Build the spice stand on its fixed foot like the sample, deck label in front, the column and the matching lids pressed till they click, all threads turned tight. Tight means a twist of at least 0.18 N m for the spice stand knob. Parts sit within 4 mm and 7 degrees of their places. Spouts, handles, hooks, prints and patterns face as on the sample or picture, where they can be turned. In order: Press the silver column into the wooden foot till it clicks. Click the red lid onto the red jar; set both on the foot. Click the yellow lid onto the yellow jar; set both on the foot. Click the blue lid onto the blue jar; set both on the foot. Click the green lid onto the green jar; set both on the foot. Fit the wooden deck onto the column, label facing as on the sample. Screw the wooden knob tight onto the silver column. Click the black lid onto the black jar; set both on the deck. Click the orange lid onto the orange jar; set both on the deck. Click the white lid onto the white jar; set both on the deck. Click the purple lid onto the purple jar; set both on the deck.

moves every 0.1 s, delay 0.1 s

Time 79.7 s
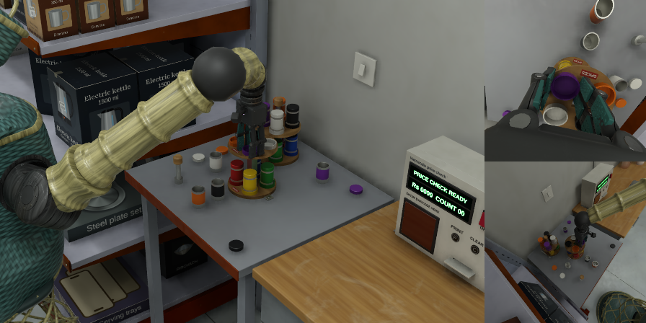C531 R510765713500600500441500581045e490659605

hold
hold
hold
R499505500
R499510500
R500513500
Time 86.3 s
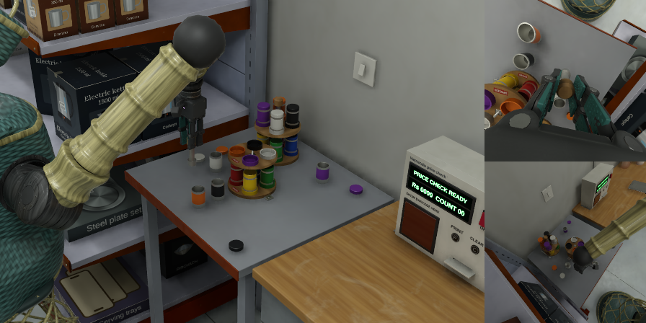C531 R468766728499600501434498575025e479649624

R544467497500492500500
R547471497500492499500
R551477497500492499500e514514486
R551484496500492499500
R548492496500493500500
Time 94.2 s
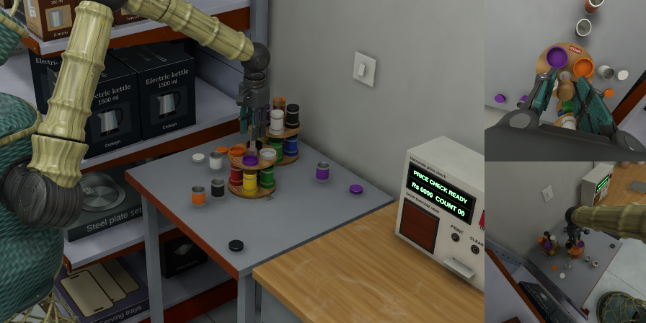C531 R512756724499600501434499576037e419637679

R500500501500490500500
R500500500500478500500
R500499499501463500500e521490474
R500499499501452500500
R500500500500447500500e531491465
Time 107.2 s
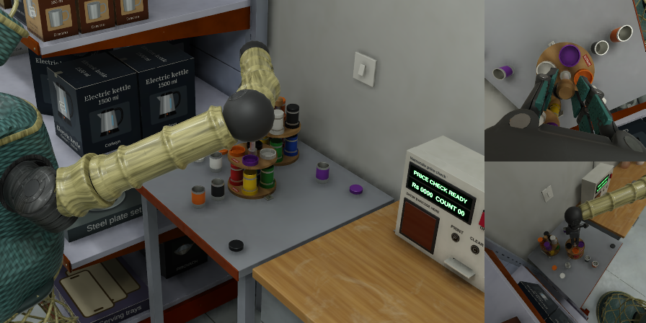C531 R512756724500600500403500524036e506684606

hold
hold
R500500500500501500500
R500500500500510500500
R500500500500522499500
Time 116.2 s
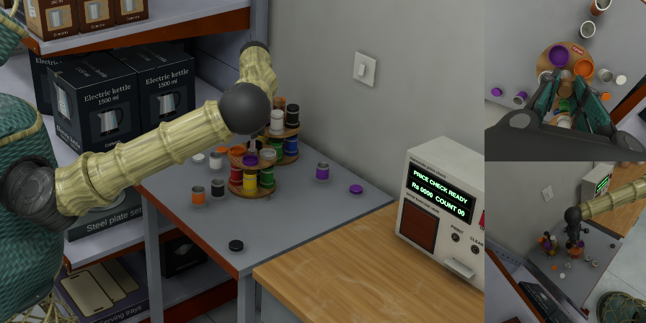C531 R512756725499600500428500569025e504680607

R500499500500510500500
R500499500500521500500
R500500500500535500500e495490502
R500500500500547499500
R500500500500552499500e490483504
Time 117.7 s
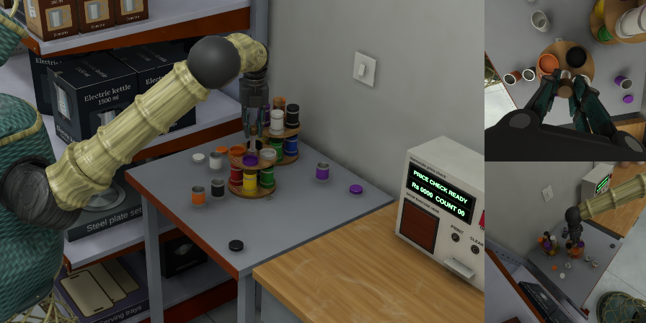C531 R512756725500600501600500501025e487657614

R500500500499553499500
R500500500499553499500e473476520
R500500500499554499500
R500500499499553499500
R499500499499553499500e469480526
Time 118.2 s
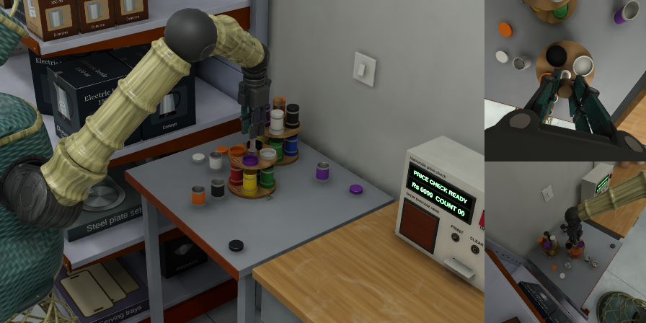C531 R512756725500600501555501417025e474645624

R500500500499554499500
R500500499499554500500
R499500500498553499500e466486532
R499500500498552499500
R500500499498553500500
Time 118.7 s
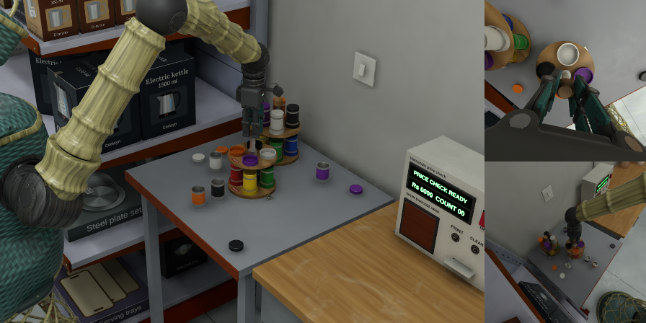C531 R512756725500600501461501408025e458635637

R500500499499554500500
R499500499498553500500e466495536
R499500499498553499500
R499500499499554499500e467501536
R499500499499554500500
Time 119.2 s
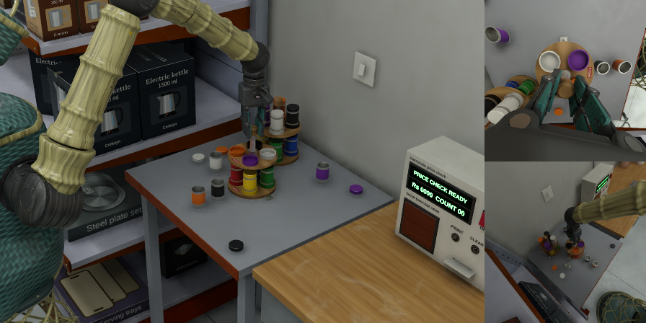C531 R512756725500600500402500481025e440632655

R499500499499545500500
R499501499499532500500
R499501499499519500500
hold
hold
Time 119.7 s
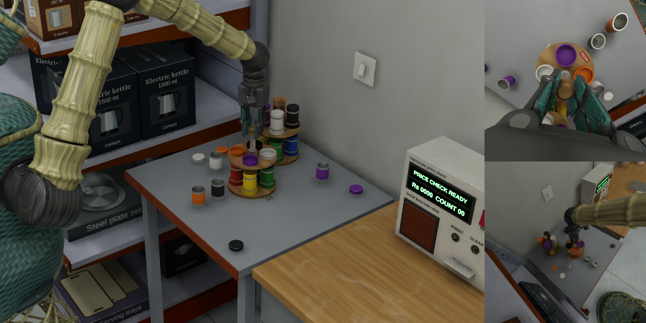C531 R512756725500600500408500540025e428634668

R500500499500500500516
hold
hold
hold
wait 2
R499493500
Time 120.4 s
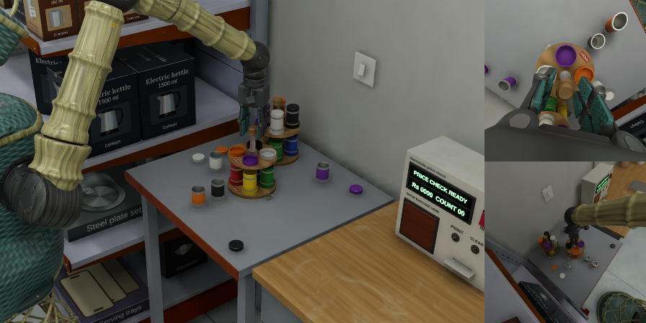C531 R512756724500600499409500541041e428634669

R499484500e497495493
R499473500
R499468497500498500500
R498478486500493500500
R496494474500488500500
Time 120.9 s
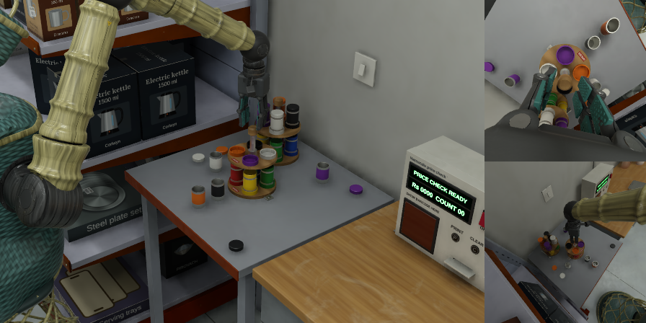C531 R512746724500600499408500540041e425631665

R495510465500484500500
R494518462500482501500e513490468
R494523462500481501500e516492467
R494524462500481500503e516494469
R494525462500481500500e516496470
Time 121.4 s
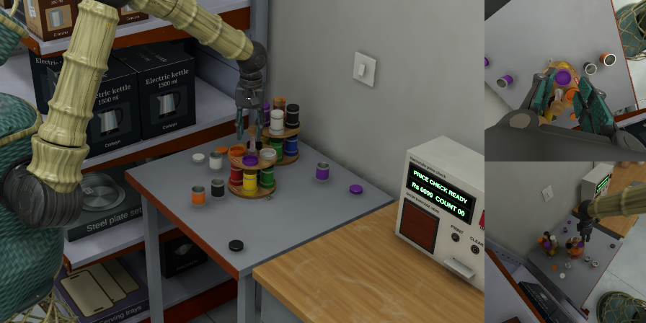C531 R509751707500600500401500512041e428625650

R494524463500481500505e516497471
R494525463499481500500e517499472
R494525463499481500503
R494524463500481500500
R494524463500481500500
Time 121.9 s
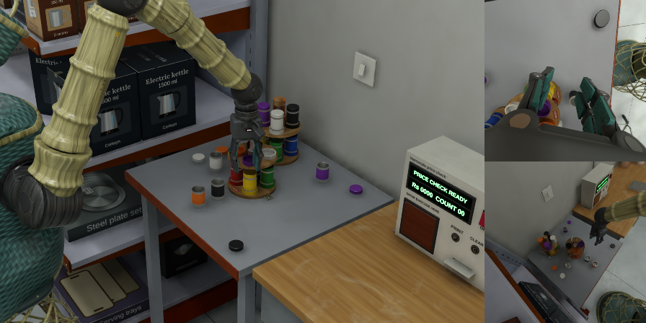C531 R506765686500600500403500476050e438624633

R493524463500481500500
R494525463499481500505
R494525463499481500500e519505473
R494525463500481500500
R494525463500481500500
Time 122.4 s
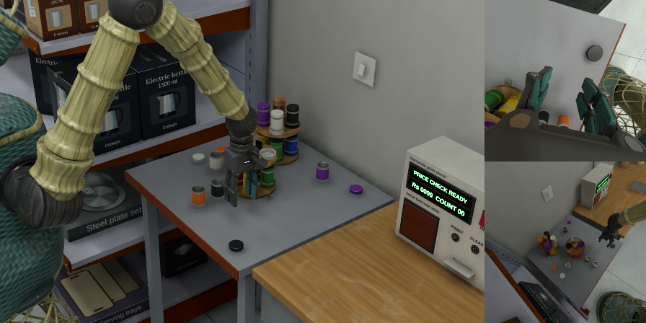C531 R503778666501600500418500443055e447625618

R494525464499482500500
R494523469499483500500
R496520475500486500500
R497516483500491500500
R498512489499495500500
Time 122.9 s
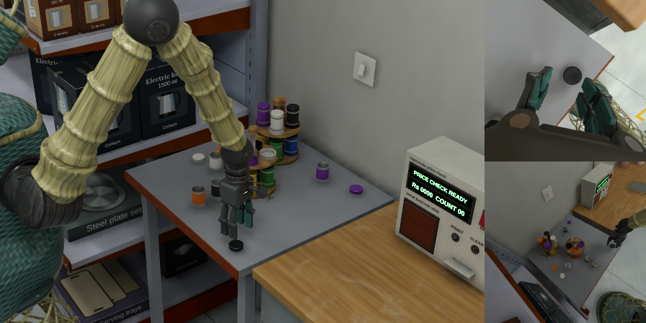C531 R501791649501600500440501420055e456630607

R499507495499498500500
R499503498
R499501499
hold
R500500501
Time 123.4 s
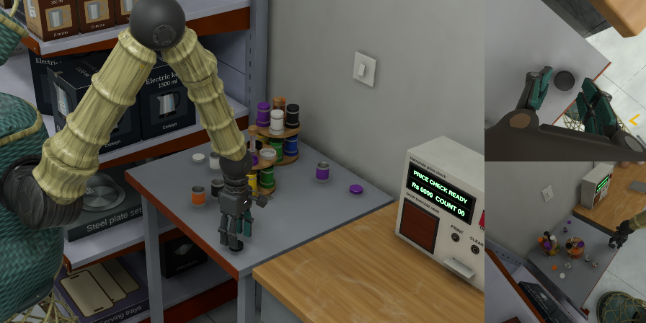C531 R500795645500600500444500417055e459631607

hold
hold
hold
R500505501501499500500
R501510502e510507499
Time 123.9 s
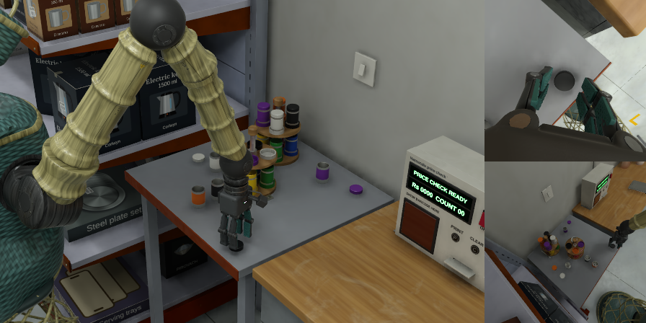C531 R500796645500600500444500417055e459631608

R501513501
R500512500
R499508501
R500503501
R500501500
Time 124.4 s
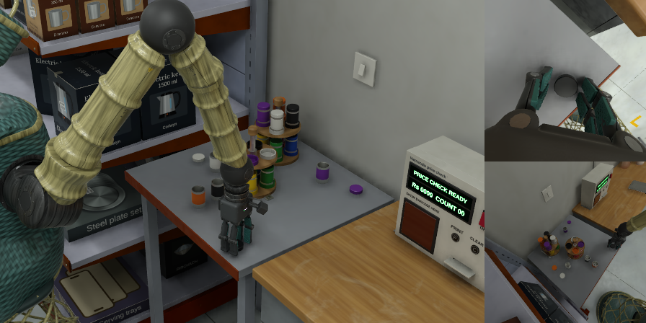C531 R500801646500600500444500417055e463635610

hold
hold
hold
R499500500500500500460
R500500500500500500460
R500500500500500500460
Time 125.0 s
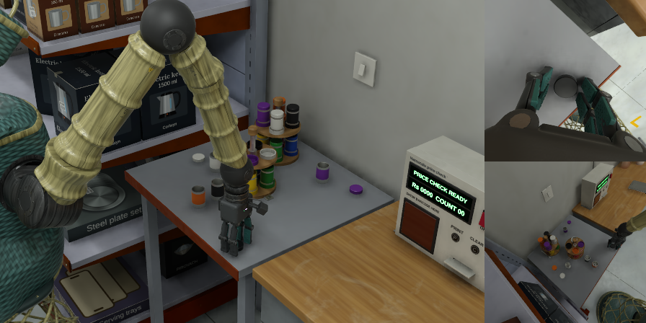C531 R500801646500600500444501417049e464635610

R500499500500500500461
hold
hold
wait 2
R499493501
R499486503500499500500
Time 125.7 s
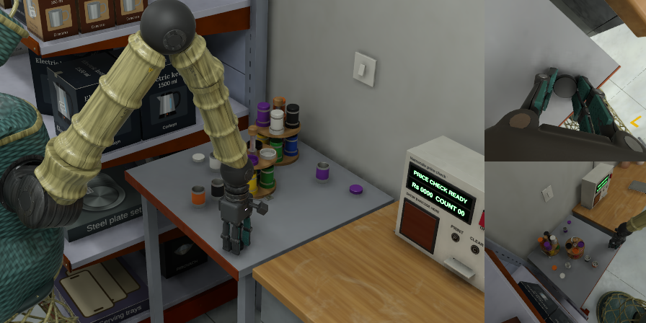C531 R501801646500600500444501417038e464635610

R497482512500494500500
R494483522500489500500
R493486530500484500500
R492488534500481500500e501500500
R492489536500481500500
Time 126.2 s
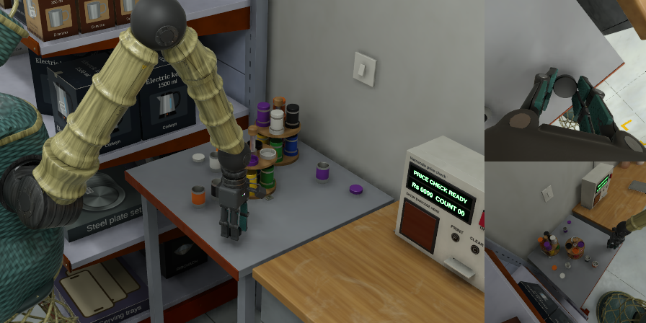C531 R498793654500600500457500410038e459632609

R492490536501481501500
R492491536501481501500
R492491535501481500500
R491491536501481500500e507505505
R491490537500480500500e509507504
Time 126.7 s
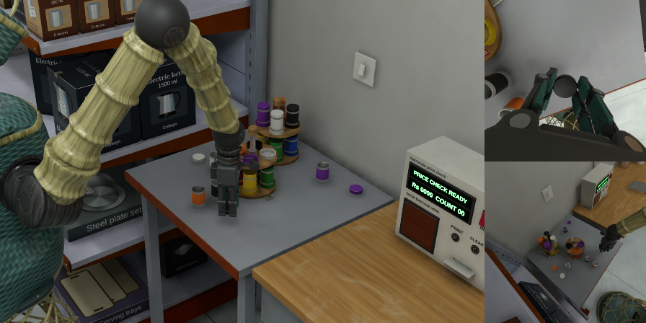C531 R494788673500600500492500400038e461633612

R492491536500480500500
R492492535501481500500
R491492536501481501500
R491492536500481501500
R493494534500482500500e511509511
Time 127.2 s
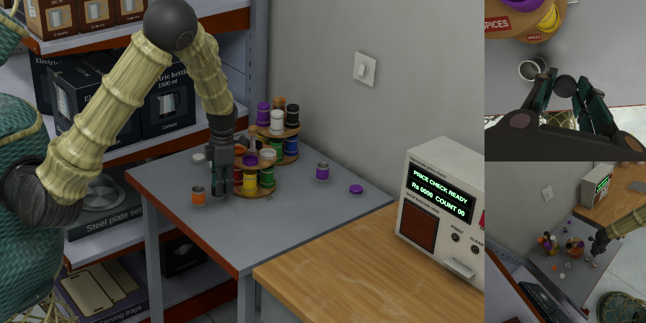C531 R490783692500600500528500404038e465636616

R494495531501484500500
R494498523501489500500
R496501516501493500500
R497503509
R499502504
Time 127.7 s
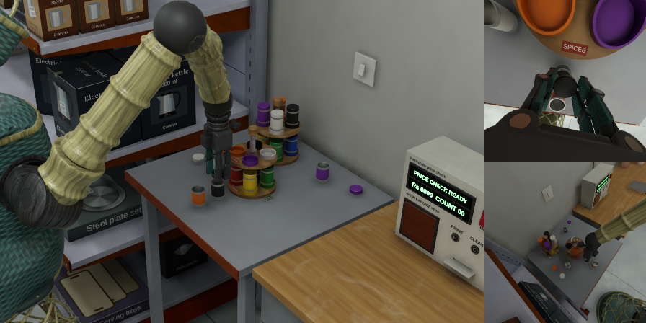C531 R486782707500600500551500414038e469640623

R500501501500500500500
hold
hold
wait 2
R499504500
R498509500
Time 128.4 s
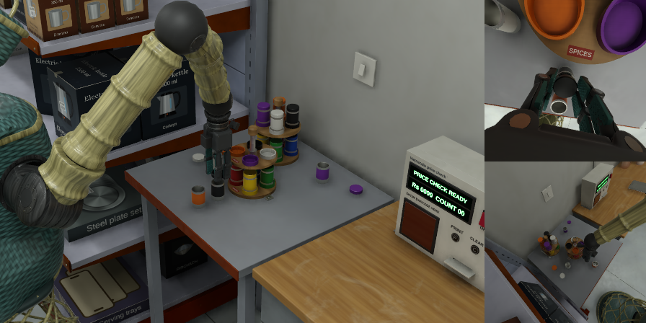C531 R486782708500600501552501414038e469640624

R499510500
R499509500
R499509499
R500509499
R500509500
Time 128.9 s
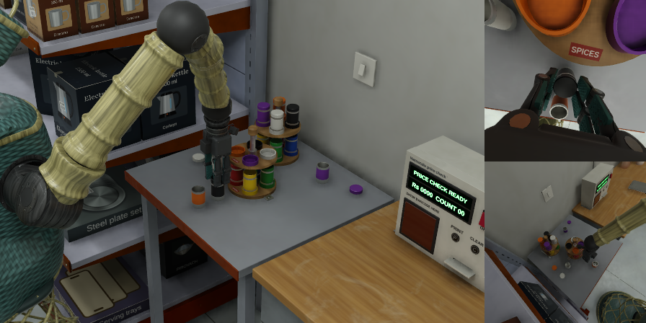C531 R486787708500600501552501414038e470642627

R500511500e505505505
R500513500
hold
R501508500
R501500500
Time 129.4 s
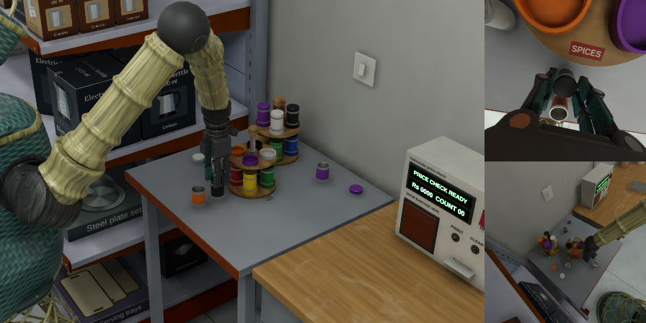C531 R486788708500600501552501414038e471642628

R501490500
R500481500
R499483500
R499492500
hold
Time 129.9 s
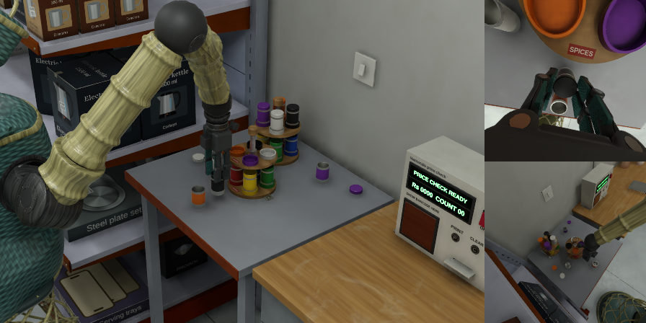C531 R486782708500600501552501414038e469640624

hold
hold
R499493500
R500485500500499500500e499497489
R500471501500494500500e499496479
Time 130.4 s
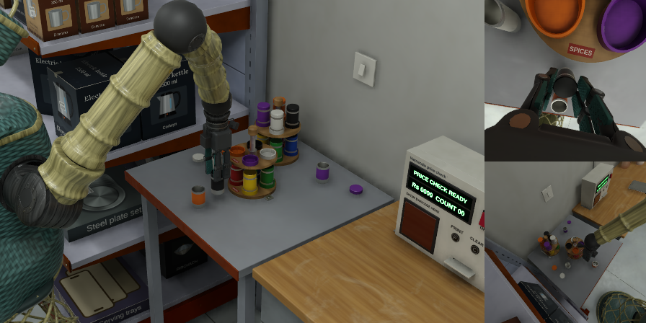C531 R486781708500600501552501414038e469640623

R500459503500489500500e498496473
R501452507500486500500e499497473
R503450512500483500500e501499478
R506453520500482500500e503502489
R508457528499482500500e506505501
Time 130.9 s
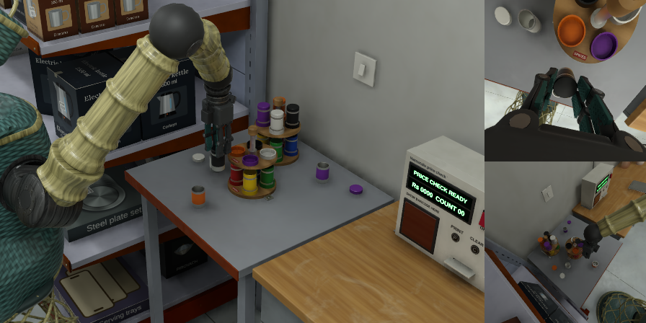C531 R487760710500600501568501427038e468638611

R511463535499482500500
R516467539500482500500
R523470535501482500500
R530470529501482500500
R536472522500482500500e517516512
